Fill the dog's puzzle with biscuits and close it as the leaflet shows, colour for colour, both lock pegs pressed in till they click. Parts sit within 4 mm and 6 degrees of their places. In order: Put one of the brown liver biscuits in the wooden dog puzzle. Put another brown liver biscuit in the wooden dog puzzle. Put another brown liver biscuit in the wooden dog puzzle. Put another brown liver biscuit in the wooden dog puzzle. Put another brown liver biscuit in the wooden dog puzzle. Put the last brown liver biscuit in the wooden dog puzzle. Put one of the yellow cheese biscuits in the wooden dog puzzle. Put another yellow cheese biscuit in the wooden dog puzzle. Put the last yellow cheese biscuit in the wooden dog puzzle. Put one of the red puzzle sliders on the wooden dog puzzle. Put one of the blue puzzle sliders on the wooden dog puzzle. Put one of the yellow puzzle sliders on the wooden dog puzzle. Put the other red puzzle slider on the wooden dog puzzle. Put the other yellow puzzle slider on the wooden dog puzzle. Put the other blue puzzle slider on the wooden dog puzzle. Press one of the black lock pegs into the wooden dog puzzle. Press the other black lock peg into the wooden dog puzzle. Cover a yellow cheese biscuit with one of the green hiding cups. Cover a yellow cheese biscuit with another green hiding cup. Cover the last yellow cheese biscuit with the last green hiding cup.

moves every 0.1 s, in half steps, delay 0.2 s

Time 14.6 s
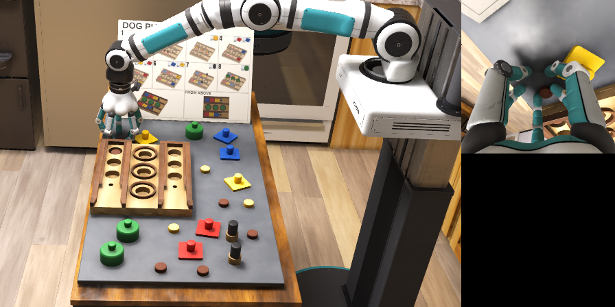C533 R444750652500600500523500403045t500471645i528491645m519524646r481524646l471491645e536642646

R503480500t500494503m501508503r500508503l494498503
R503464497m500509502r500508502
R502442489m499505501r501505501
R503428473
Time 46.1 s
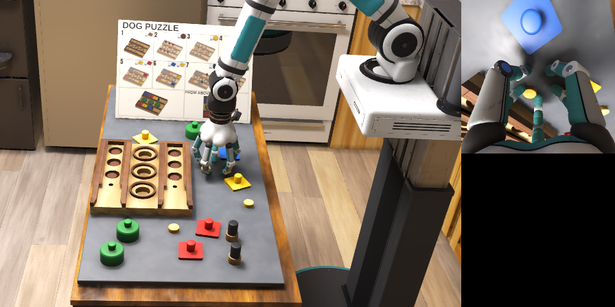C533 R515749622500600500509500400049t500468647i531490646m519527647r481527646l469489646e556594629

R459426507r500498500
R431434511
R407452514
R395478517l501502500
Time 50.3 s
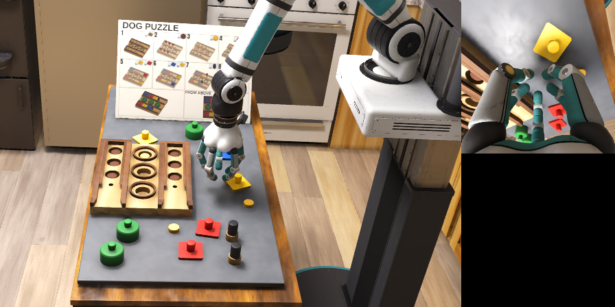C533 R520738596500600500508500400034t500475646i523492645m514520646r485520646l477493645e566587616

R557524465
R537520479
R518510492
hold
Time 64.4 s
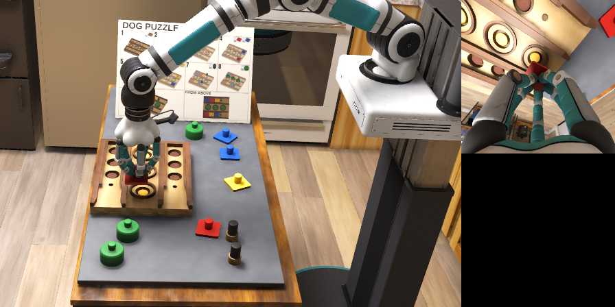C533 R464726578500600499468500405015t500485646i514495646m509513646r490513646l485495646e549613610

R498498506
hold
hold
B500501500
B500507500
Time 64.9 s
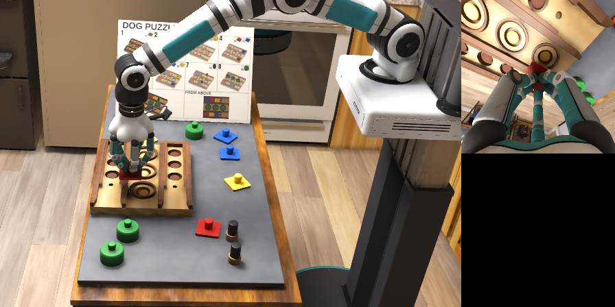C533 R461726581500600500468500405015t500485646i514495646m509513646r491513646l485495646e547616612

B500519500
B500533500
B500545501
B500551501
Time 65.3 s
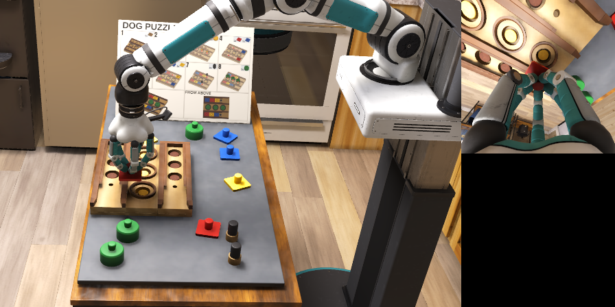C533 R461726580500600500468500405015t500485646i514495646m509513646r491513646l485495646e547616609

B500553500
B500551500
R502496507i478508486r513481486l521506486 B500545500
B500534501
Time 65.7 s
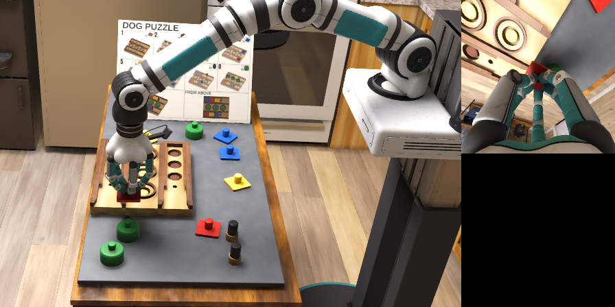C533 R463726556500600500469500405015t500485646i514495646m509513646r491513646l485495646e549616587

B500522501
hold
hold
hold
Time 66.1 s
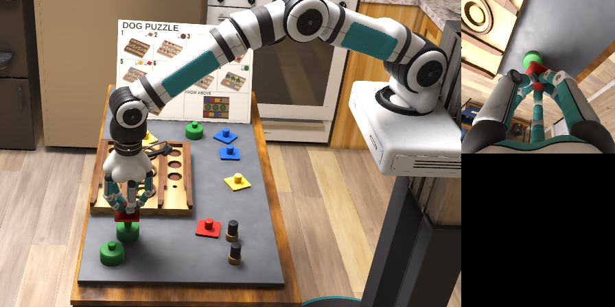C533 R465726540500600500469500405015t500485646i514496647m509513646r490513646l485495646e550615572

hold
hold
hold
hold
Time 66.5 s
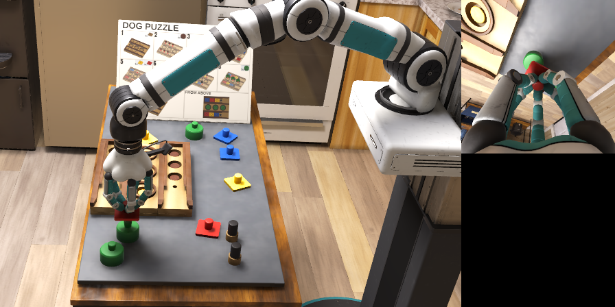C533 R465726541500600500469500405015t500485646i514496647m509513646r490513646l485495646e550616572

hold
R492498515
R480502525
R467508540
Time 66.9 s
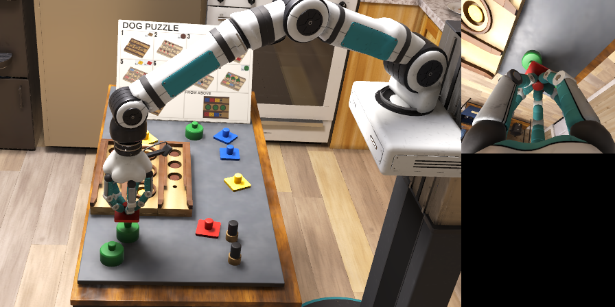C533 R465726540500600500469500405015t500485646i514496647m509513646r490513646l485495646e550616572

R459514549
R457522552
R462528549
R474526536
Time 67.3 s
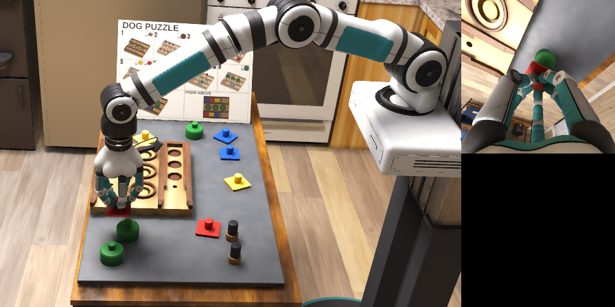C533 R458728548500600500469500405015t500485646i514496647m509513646r490513646l485495646e546622575

R486520522
R494510510
hold
hold
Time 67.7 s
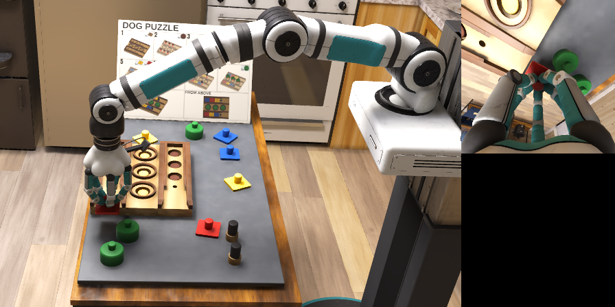C533 R451734555500600500469500405015t500485646i514496647m509513646r490513646l485495646e543632579

R503498503
R503500503
R503508503500502500500
R502516504500506500500
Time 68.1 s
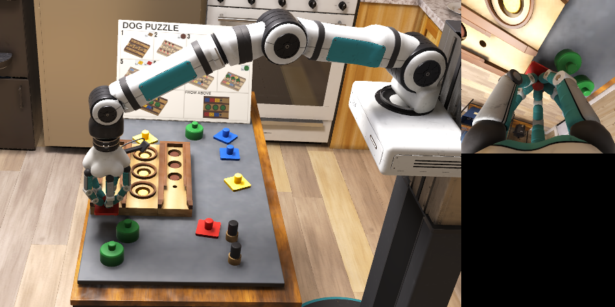C533 R451735556500600500469500405015t500485646i514496647m509513646r490513646l485495646e542632579

R501516511
R500512524
R500506540
R501502554
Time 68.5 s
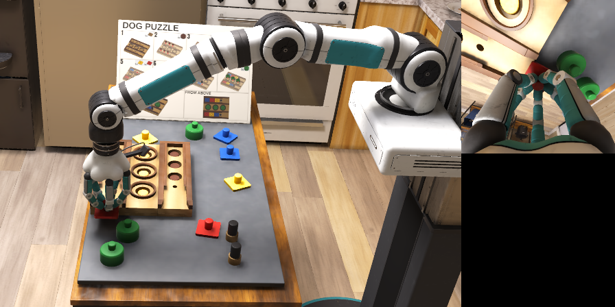C533 R450738557500600500466500406015t500485646i514496647m509513646r490513646l485495646e542635579

R499500568
R495498578
R496498590
R496498598
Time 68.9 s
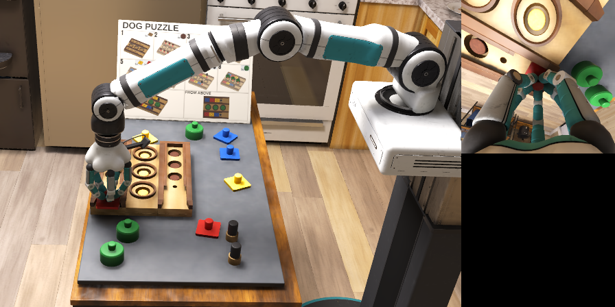C533 R449739569500600500466500406015t500485646i514496647m509513646r490513646l485495646e541633584

R497498601
R495498600
R495498600
R495498600
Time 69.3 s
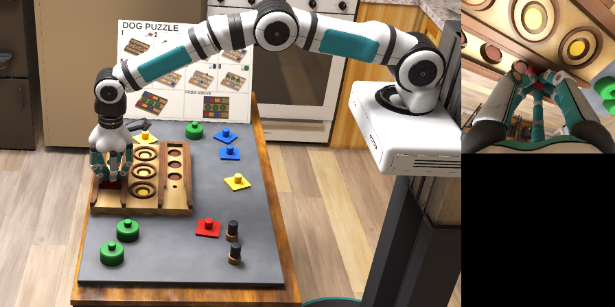C533 R448739590500600500466500406015t500485646i514496647m509513646r490513646l485495646e540632594

R495498600
R495498597
R497498585
R497498570
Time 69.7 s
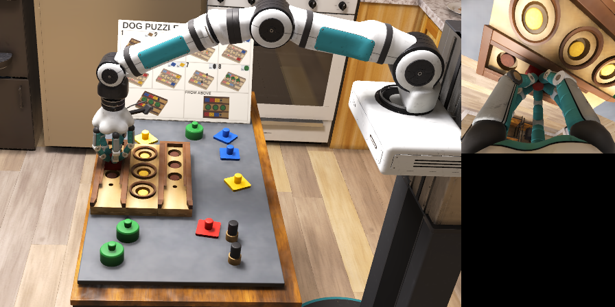C533 R446739609500600500466500406015t500485646i514496647m509513646r490513646l485495646e540635604

R499498547
R500498524
R502498510
hold
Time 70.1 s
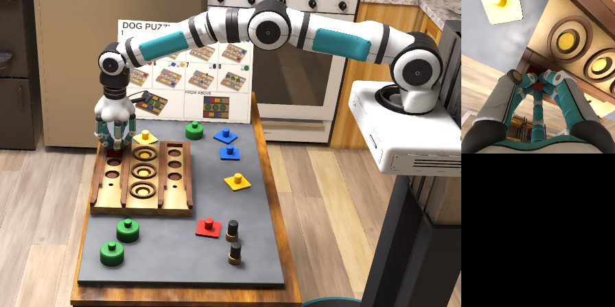C533 R445739625500600500466500406015t500485646i514496647m509513646r490513646l485495646e540639612

Rt500516490i479508486m486483486
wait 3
R501498498
R503498497
hold
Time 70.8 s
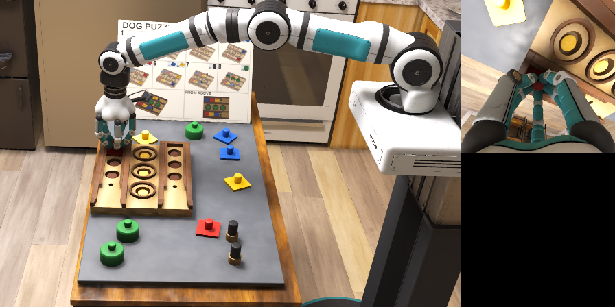C533 R445739625500600500466500406015t500485646i514496647m509513646r490513646l485495646e540639612

hold
hold
R502498501t500508496i489504494m493491494r507490494l511503494
R502498504t500499500i499500500m500499500r500499500l501500500
Ri501500500m500501500r500501500l499500500
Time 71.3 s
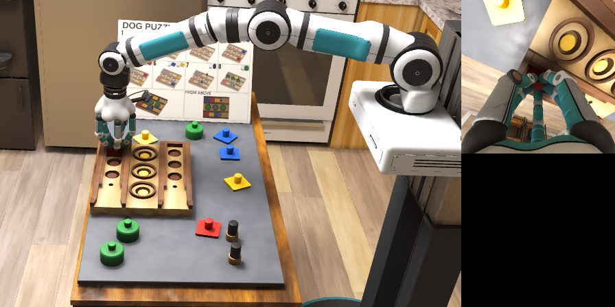C533 R445739625500600500466500406015t500485646i514496647m509513646r490513646l485495646e540639612

hold
Rt500500499i500500499m500500499r500500499l500500499
Rt500499499i500500499m500501499r499501499l499500499
Rt500495499i504498499m503504499r497504499l495498499
Rt500491500i509497499m505507500r495507500l492497500
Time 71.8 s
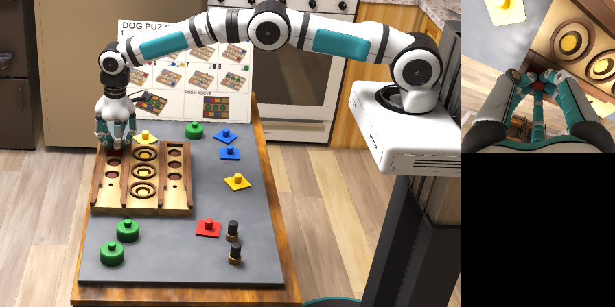C533 R445739625500600500466500406020t500483646i517495647m511515646r489515647l483495646e540640612

Rt500493501r496505501l494498501
R503494500t500497501i505498501m502503501r498502501
R503480500i501499501m500500501
R507462504
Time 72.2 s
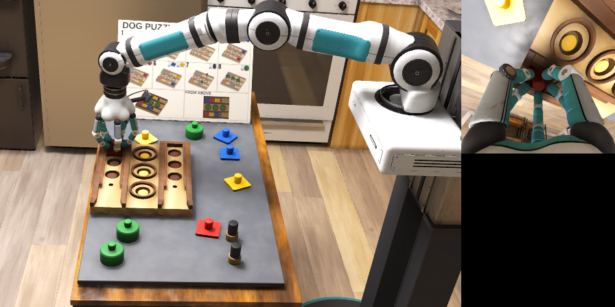C533 R445739625500600500466500406035t500475646i524493646m515521646r485520647l477492646e540640612

R526452512
R548450524500502500500
R573456535500504500500
R589466547500504500500
